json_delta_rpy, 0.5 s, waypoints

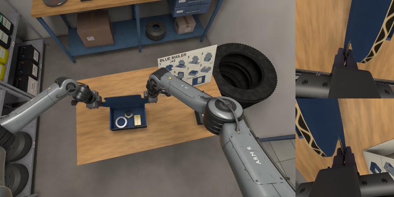R 526 27 187, 6 11 -99, 97 21 8, 8. L 460 334 187, 10 -7 -99, -97 -21 -9, 9. Base. Camera 215 6 997, 36 4 -93, 11 -99 0

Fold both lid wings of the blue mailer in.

{"right": {"position": {"x": 2.0, "y": 0.2, "z": 0.0}, "rotation": {"roll": -0.2, "pitch": -0.3, "yaw": -0.5}, "grip": 0.00}, "left": {"position": {"x": 0.5, "y": -0.5, "z": 0.7}, "rotation": {"roll": -0.1, "pitch": -0.1, "yaw": 0.2}, "grip": 0.00}, "base": {"forward": 0.5, "left": 0.2, "turn_left": 0.0}}
